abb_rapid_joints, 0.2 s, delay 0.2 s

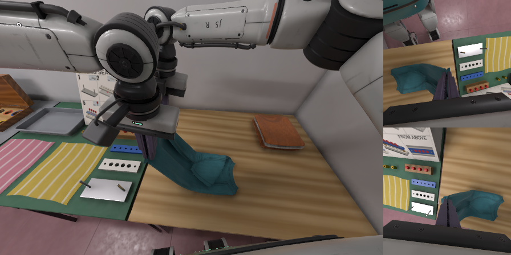R joints 113 6 -105 73 -58 77 75, 484 53 983, -2 18 -98, -22 -96 -17, 3. L joints 116 22 -96 115 108 -93 78, 354 82 983, 9 16 -98, 22 96 17, 5. Torso joints 312. Base. Head -7 46. Camera 150 -9 1282, 69 -8 -72, -12 -99 0
T_ROB_R: MoveAbsJ [113.2,5.5,-105.3,72.9,-58.5,76.7,75.2], vmax, fine, tool0;
T_ROB_R: g_MoveTo 2.7;
T_ROB_L: MoveAbsJ [115.8,22.2,-96.0,115.4,108.3,-92.8,77.5], vmax, fine, tool0;
T_ROB_L: g_MoveTo 4.9;
Set_torso [312.0];
Set_base [0.0,0.0,0.0];
Set_head [-6.9,45.8];

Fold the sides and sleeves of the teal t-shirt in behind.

T_ROB_R: MoveAbsJ [113.2,5.5,-105.2,73.0,-58.7,76.2,75.3], vmax, fine, tool0;
T_ROB_R: g_MoveTo 1.3;
T_ROB_L: MoveAbsJ [115.7,22.6,-96.1,115.6,108.2,-92.9,77.3], vmax, fine, tool0;
T_ROB_L: g_MoveTo 2.8;
Set_base [0.0,-0.1,0.0];
